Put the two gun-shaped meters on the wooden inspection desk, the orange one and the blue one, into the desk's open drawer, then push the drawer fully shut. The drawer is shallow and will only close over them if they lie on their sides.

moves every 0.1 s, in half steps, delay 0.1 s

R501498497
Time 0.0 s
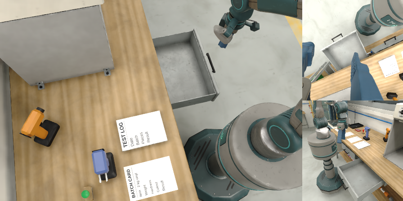C569 R576710390500600500448500415090e612593320

R496500493498502501500
R489504485494506502500
R475514470489512504500
R462522456480520504500
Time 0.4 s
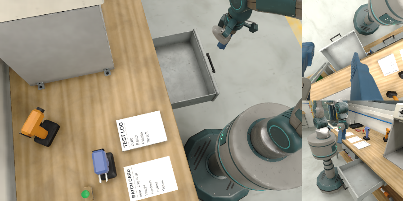C569 R574712388499600495444496417090e611593321

R446530440473528507500
R434534429467534509500
R430536424463536510500
R428536423463536508500
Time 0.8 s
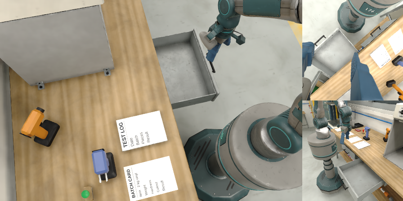C569 R561719374491596475428476435090e605596328

R426536424463536508500
R426534424462538506500
R426532426462538506500
R425530426462538506500
